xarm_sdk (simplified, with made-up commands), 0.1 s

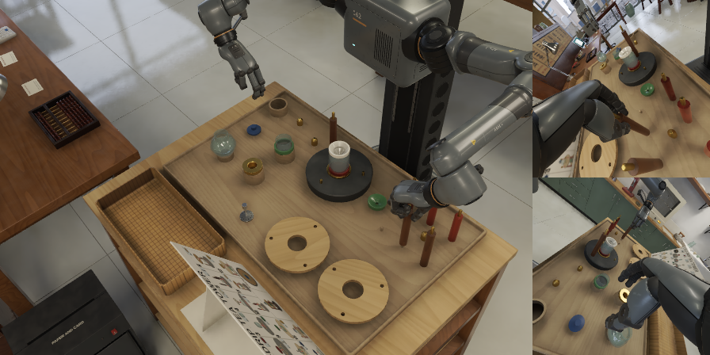R 521 -83 229, 0 -1 -100, -1 100 -1, 71, tips 16 3 123, 28 90 125, 6 90 124, -13 40 67. L 455 481 153, 0 0 -100, -25 97 0, 11, tips 16 -32 123, 25 -60 125, 6 -59 124, -13 -41 61. Base. Camera 1092 943 1173, -33 -57 -75, -81 58 -9
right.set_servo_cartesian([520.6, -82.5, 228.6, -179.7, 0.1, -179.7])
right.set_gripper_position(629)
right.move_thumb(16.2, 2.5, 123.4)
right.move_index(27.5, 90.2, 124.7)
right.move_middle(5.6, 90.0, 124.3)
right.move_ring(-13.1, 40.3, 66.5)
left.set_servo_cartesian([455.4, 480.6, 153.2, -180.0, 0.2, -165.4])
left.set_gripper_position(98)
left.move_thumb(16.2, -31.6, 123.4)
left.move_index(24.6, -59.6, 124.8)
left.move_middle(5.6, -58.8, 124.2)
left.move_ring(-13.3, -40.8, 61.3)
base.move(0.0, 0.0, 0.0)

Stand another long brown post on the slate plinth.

right.set_servo_cartesian([520.5, -82.8, 228.7, -179.7, 0.1, -179.7])
right.set_gripper_position(625)
right.move_thumb(16.3, 2.6, 123.4)
right.move_index(27.6, 89.8, 124.7)
right.move_middle(5.6, 89.6, 124.3)
right.move_ring(-13.1, 40.6, 66.5)
left.set_servo_cartesian([456.9, 465.1, 163.6, -180.2, 0.0, -165.0])
left.set_gripper_position(0)
left.move_thumb(18.2, -51.0, 116.4)
left.move_index(23.7, -49.0, 120.9)
left.move_middle(5.6, -50.1, 120.2)
left.move_ring(-13.3, -40.8, 59.0)
base.move(0.1, 0.0, 0.0)
